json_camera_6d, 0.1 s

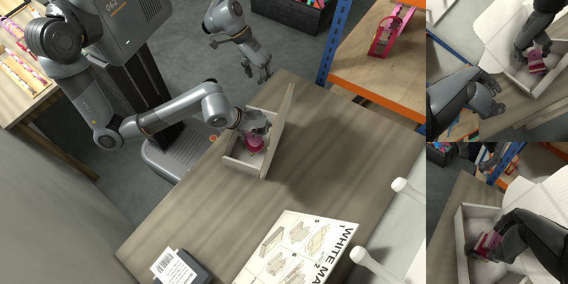R 131 -31 889, 16 53 84, 92 -39 7, 44, tips 16 15 124, 26 76 125, 6 75 125, -13 41 63. L 145 -221 913, 14 48 87, -78 -49 40, 25, tips 17 -26 123, 25 -68 124, 6 -67 125, -13 -40 67. Base. Camera 869, -15 -47 -87
{"right": {"position": [0.131, -0.031, 0.889], "rotation": [-0.357, -0.759, 0.545, 0.920, -0.386, 0.066], "gripper": 0.044, "thumb": [0.016, 0.015, 0.124], "index": [0.026, 0.076, 0.125], "middle": [0.006, 0.075, 0.125], "ring": [-0.013, 0.041, 0.063]}, "left": {"position": [0.145, -0.221, 0.913], "rotation": [-0.611, 0.732, -0.303, -0.779, -0.486, 0.396], "gripper": 0.025, "thumb": [0.017, -0.026, 0.123], "index": [0.025, -0.068, 0.124], "middle": [0.006, -0.067, 0.125], "ring": [-0.013, -0.040, 0.067]}, "base": [0.000, 0.000, 0.000]}

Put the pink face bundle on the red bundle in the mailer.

{"right": {"position": [0.135, -0.021, 0.910], "rotation": [-0.358, -0.759, 0.544, 0.919, -0.388, 0.063], "gripper": 0.029, "thumb": [0.016, 0.021, 0.123], "index": [0.026, 0.074, 0.125], "middle": [0.006, 0.072, 0.124], "ring": [-0.013, 0.040, 0.063]}, "left": {"position": [0.144, -0.220, 0.913], "rotation": [-0.611, 0.732, -0.303, -0.779, -0.486, 0.396], "gripper": 0.025, "thumb": [0.017, -0.026, 0.123], "index": [0.026, -0.068, 0.124], "middle": [0.006, -0.067, 0.124], "ring": [-0.013, -0.040, 0.067]}, "base": [0.000, 0.000, 0.000]}
